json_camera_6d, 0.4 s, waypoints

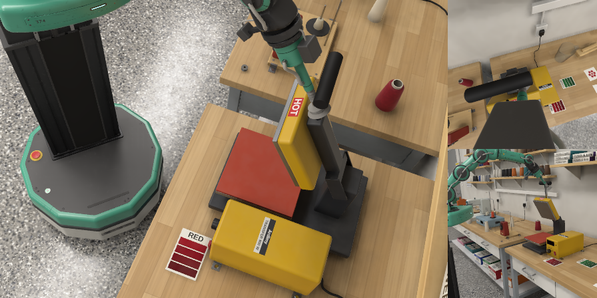R 180 -67 922, 44 69 57, -53 72 -45, 40. Camera 1206, 8 -49 -87
{"arm": {"position": [0.180, -0.067, 0.922], "rotation": [0.722, 0.106, -0.684, -0.533, 0.715, -0.452], "gripper": 0.040}}

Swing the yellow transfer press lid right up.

{"arm": {"position": [0.155, -0.067, 0.928], "rotation": [0.715, 0.112, -0.691, -0.544, 0.710, -0.447], "gripper": 0.040}}
